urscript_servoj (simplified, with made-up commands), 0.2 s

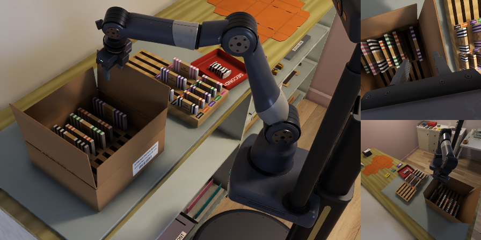R joints -16 35 51 -15 85 29, 614 96 297, 21 -20 -96, -24 -96 15, 52. Torso joints 582. Base. Camera 66 1012 1121, 23 -68 -70, -93 -37 6
servoj([-0.2710, 0.6181, 0.8873, -0.2549, 1.4805, 0.5047])
rq_move(134)
set_torso([0.582])
set_base([0.000, 0.000, 0.0000])

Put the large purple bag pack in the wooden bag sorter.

servoj([-0.3007, 0.6687, 0.9541, -0.2725, 1.3780, 0.5637])
